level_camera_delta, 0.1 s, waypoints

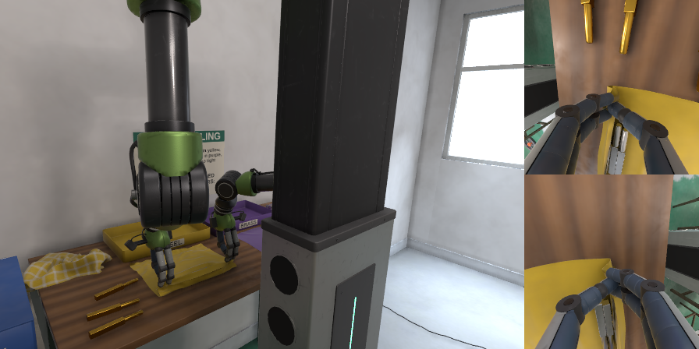R -88 464 915, 20 95 -23, 63 -30 -71, 0, tips 0 0 144, 12 1 146, -12 2 146. L -251 464 768, 20 95 -23, -64 30 71, 0, tips 0 4 146, 12 -6 147, -12 -5 147. Base. Camera 1344, 1 21 98, 100 -4 0

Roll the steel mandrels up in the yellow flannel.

R490509509504500504500t500521487i500481489m500481489 L491509510504500504500t500474484i500522489m500522489 B499500500
